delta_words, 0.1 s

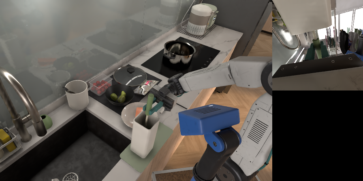R 92 531 505, -65 1 -76, 76 0 -65, 20. Camera 808, 5 65 75, 100 -8 0

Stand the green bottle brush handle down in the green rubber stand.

R up 57 tipaway 0 close 20
